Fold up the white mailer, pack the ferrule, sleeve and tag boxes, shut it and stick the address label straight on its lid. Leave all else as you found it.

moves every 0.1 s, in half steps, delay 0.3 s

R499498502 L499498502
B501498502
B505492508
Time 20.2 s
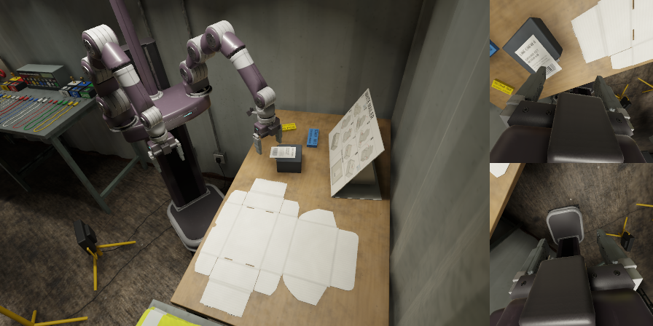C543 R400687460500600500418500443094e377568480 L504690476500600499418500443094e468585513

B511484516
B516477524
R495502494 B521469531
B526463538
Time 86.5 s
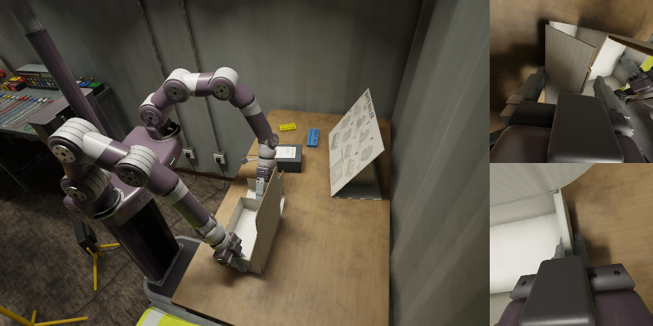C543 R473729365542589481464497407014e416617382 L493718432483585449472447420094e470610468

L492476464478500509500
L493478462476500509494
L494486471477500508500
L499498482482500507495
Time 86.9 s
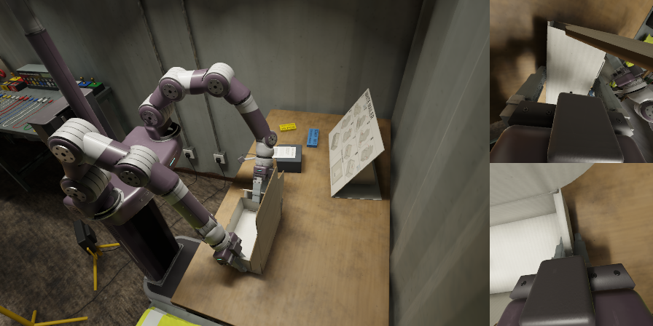C543 R473729365542589481464497407014e416617382 L490710424480581444473441424094e467604464

L502510497500500500500
L504518508513500492495
L501512506512500494500
L499504502506500499495
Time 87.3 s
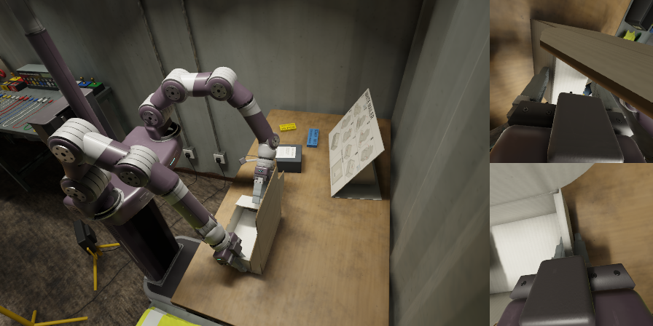C543 R473729365542589481464497407014e416617382 L490708419476571434477430433084e469608465

hold
L498498499500500500495
hold
L498498499498500499495
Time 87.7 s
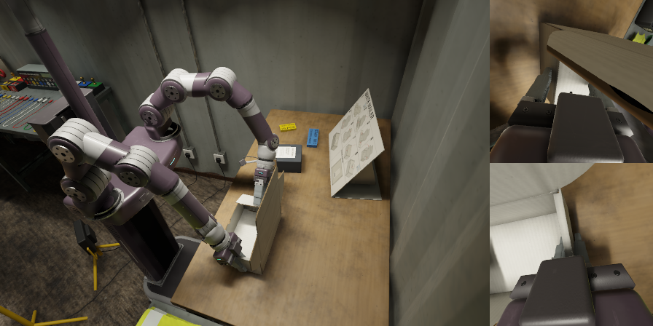C543 R473729365542589481464497407014e416617382 L490711420478576439475436428074e468607464

hold
L498500499500500500495
hold
L500498497500500500494
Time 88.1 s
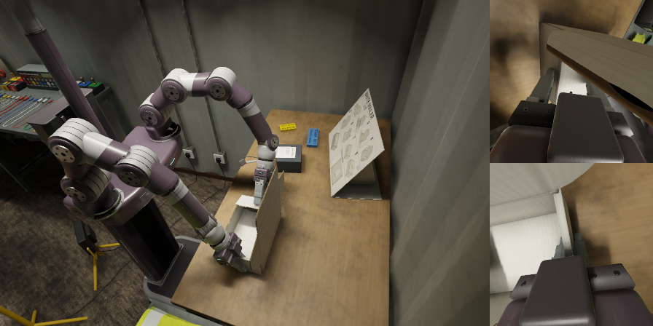C543 R473729365542589481464497407014e416617382 L490710420479576439474435428064e468607464

R497512500498498496493 L500498497503498500500
R499512502498498496493 L498502496515500493500
R499512502497500498493 L496506495527500490500
L496508495534500488500
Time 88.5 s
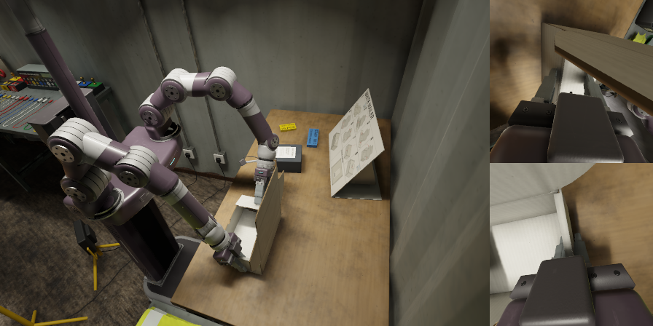C543 R473729365543589481464498407015e416617382 L491711421479577440474436428055e468607464

L499510494537500487500
R497512500495500496500 L499514494537500487500
L501516496537500487500
L501520498535500486500
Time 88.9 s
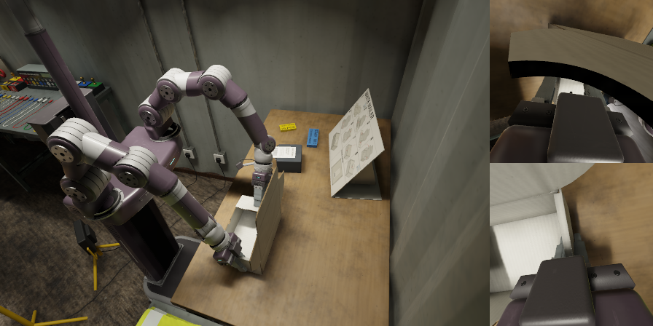C543 R473729365543589482465498406013e416618382 L490712420485589457470455416054e465603458

L503524500535500483500
L504524501531498478500
L507526500521498471496
L509524502508500466500
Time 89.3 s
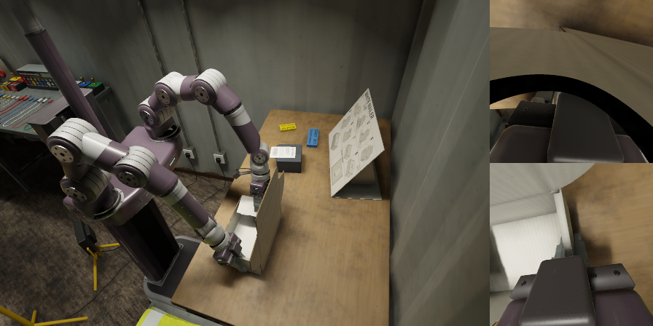C543 R473729365543589482465498406013e416617382 L491716419494598483467482407054e461601448

L509522504495500466492
L509520502490500470500
L506520499491500476500
L506516502491500478490
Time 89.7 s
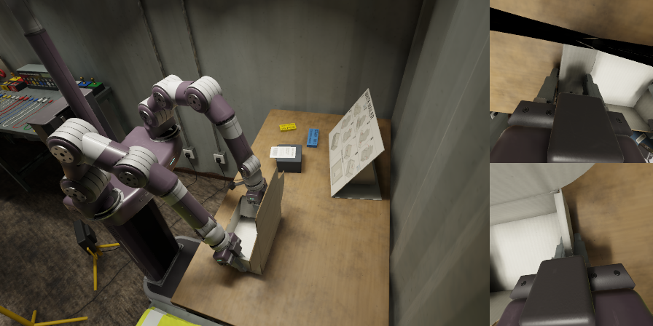C543 R473729365543589482465498406013e416617382 L493721420516599495467501406044e457602440

L509518504491500476500
R499510502495500496511 L509522504491500471490
L508518509492500477500e446554540
L508514513495498486490e485522517
